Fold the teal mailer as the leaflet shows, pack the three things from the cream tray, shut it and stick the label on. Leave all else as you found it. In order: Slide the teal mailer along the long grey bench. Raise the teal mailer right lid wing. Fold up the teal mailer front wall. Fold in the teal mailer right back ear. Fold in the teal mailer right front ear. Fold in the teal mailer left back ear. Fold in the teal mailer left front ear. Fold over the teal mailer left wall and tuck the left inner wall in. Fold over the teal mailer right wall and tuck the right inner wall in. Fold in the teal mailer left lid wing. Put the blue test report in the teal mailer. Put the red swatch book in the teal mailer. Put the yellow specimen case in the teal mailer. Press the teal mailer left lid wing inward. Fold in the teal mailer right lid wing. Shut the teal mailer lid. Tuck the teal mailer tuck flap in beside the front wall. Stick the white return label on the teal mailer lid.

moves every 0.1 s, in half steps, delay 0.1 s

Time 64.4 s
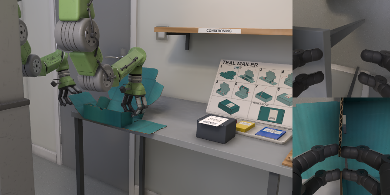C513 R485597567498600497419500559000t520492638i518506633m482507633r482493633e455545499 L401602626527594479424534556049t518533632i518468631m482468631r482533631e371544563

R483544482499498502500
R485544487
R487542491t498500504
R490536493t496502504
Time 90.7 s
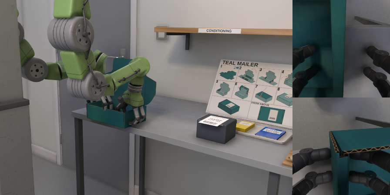C513 R480603559483597514421478558020t518481629i518517628m482517628r482481629e450549485 L442603600502600500421502561072t518544647i518456646m482455647r482544647e383546551

R503508499506500509500t500511495i500486492m500486492r500516492
R504508498504498508500i500484491m500484491r500516492
R504508498504498508500 Li500484501
Rt500511495i500482490m500482490r500517492
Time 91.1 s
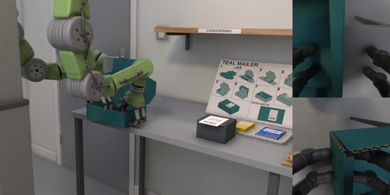C513 R480603559478596518423472557019t518483628i518517629m482517628r482482628e450549485 L442603600502600500421502561073t518544647i518455646m482455647r482544647e383546551

R503508499502500504500 Lm500506500
Ri500483490m500483489r500517491
Lm500507500
R500506500497498498500t501510495m500485491r500517491
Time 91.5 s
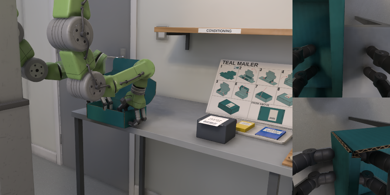C513 R481604558477595519423470557010t518485628i518512626m482512625r482485627e450549485 L442603600502600499421502561073t518544647i518456646m482455647r482544647e383546551

R499504502494498494500i500489494m500489494
R499504502489500488500t500509495m500488493r500516491
R499504502487500484500i500488493m500487493r500517490
R499506502485500480500t500509494i500487493
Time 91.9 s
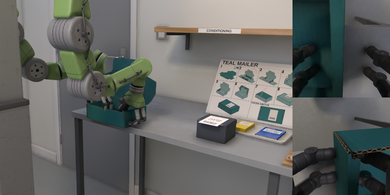C513 R481604558483598513421479558007t519487627i518510625m482510624r482487627e450549485 L442603600502600499421502561072t518544647i518456646m482456647r482544647e383546551

R499506502485500480500t500510494m500487492r500518489
R499506502490500486500r500518488
Rm500487493
Rt500510493i500488494r500519487
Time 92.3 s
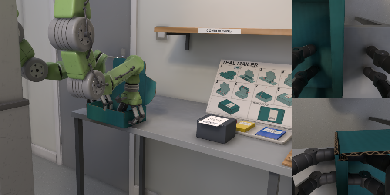C513 R481604558496600505420493560006t518487627i518509624m482509624r482487627e450549486 L442603600502600499421502561072t518544647i518456646m482456647r482544647e383546551

hold
Lt500498497i500493499m500506497r500498497
L497524498t500493492i500506491m500509490r500492490
L497522498t500490487i500512485m500511485r500488485
L497514498t500488487i500515487m500510487r500489487
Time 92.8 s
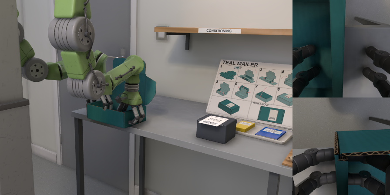C513 R481604558495600505420493560006t518487627i518509624m482509624r482487627e450549486 L442604600501600499420501560070t518541644i518455643m482461643r482541643e383546551

L496502499t500491491i500515492m500508492r500491492
L498486499i500505497m500502497r500497497
Ri500489495 L499474497500500500500t500498499i500504500m500503500r500497500
L501448498498500499500t500498500i500502500r500498500
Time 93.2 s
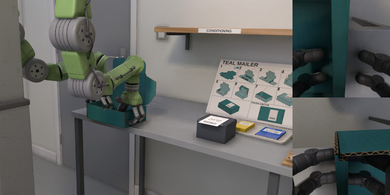C513 R481604558495600505420493559006t518487627i518509625m482509624r482487627e450549486 L442605599499600501420498560041t518528631i518471631m482472630r482528630e383547550

L502426497498500496500t500503505i500509498m500509498r500491498
L518426488496500495500t500501501i500501500m500501500r500499500
L538442475496498495500t500499499
L566468463496498495500
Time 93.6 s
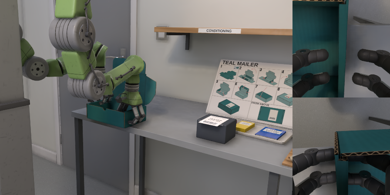C513 R481604558495600505420493559006t518487627i518509625m482509624r482487627e450549486 L443592598501600500420501560037t518529634i518476630m482477630r482523630e383545551

L588488451494500494500
L600498445494500494500
L601498443493500493500
L600498445494500491500
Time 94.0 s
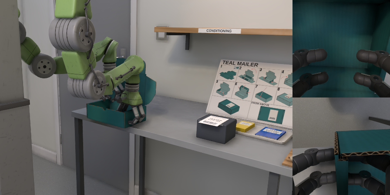C513 R481604558495600505420493559006t518487627i518509625m482509624r482487627e450549486 L460588589505600497420506559037t518527631i518474631m482474631r482526631e392542552

Rt500510492i500489496m500487494r500519486 L599498446494500491500
L586502452496500492500
L567506461497500493500
L540512476
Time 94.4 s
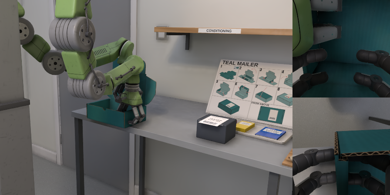C513 R481604558495600505420493559006t518487627i518509625m482509624r482487627e450549486 L480588578509599493420511559037t518527631i518473631m482474631r482526631e404539553

L518518488498500496500
Rm500487494 L503524495
L500526500
Rr500519486 L497532501
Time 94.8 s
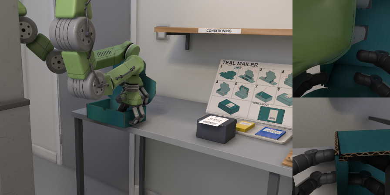C513 R481604558495600505420493559006t517487627i518509625m482510624r482487627e450549486 L486591574511599492420513559037t518527631i518474630m482475630r482526631e407538552

L496540502m500498502
Rm500487493 L493538503
Rt501510493m500486492 Li500496506m500495505
Li500495507m500494507
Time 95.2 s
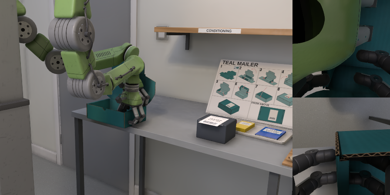C513 R481605558495600505420493560006t517488627i518510626m482510625r482488627e450549487 L487592574514599491421516559035t518527631i518476626m482477626r482526631e407538552

Li500495508m500494507
R498504499i500488493 L492530504t500502500i500492509m500491508r500502500
L488508507t500506500i500486509m500485508r500506500
L483482510i500485509m500484508
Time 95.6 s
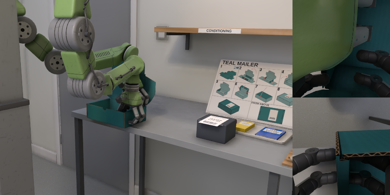C513 R481605558495600505420493559005t519488626i518510627m482510625r482488627e450549487 L486592574514599491421517559036t518527631i518475627m482476627r482527631e406538552

L457470524504500508500i500486507m500485506r500504501
L428466543504500508500i500491503m500490502
R498502499498500499500 L403474550504500508500i500503497m500503497
R497500498497500498500 L395482555506500506500i500507495m500507496
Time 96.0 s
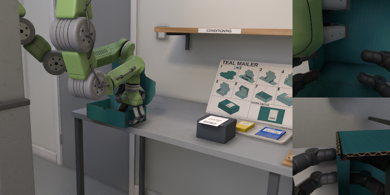C513 R481605558495600505420493559005t519488626i518510626m482510625r482488627e450549486 L478587579511599493421513559057t518533631i518460636m482459636r482532631e402539553

R498498499496500495500 L394488554506500506500i500507496m500508497
R503496499t500509494i500487493 L395488555506500509500i500504498m500505498
R529496507 L395488555506500509500
R559496516 L397488556504502508500
